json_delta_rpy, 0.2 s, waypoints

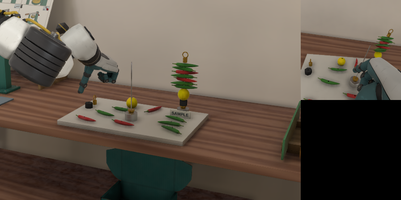R 436 -372 973, 28 31 -91, 90 -42 13, 72, tips 15 -12 123, 15 106 124, 6 43 74, -10 40 66, -21 39 59. Base. Camera -836 -1057 1380, 88 36 -30, 38 -92 2

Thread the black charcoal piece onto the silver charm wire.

{"arm": {"position": {"x": -6.0, "y": 20.5, "z": -25.3}, "rotation": {"roll": 7.1, "pitch": -1.5, "yaw": -6.7}, "grip": 0.74, "thumb": {"thumb_x": -0.2, "thumb_y": 0.3, "thumb_z": 0.1}, "index": {"index_x": 0.3, "index_y": 0.1, "index_z": 0.5}, "middle": {"middle_x": 0.0, "middle_y": 0.0, "middle_z": -0.1}, "ring": {"ring_x": 0.0, "ring_y": 0.0, "ring_z": -0.2}, "little": {"little_x": 0.3, "little_y": 0.0, "little_z": -0.1}}, "base": {"forward": 0.0, "left": -0.3, "turn_left": 0.0}}
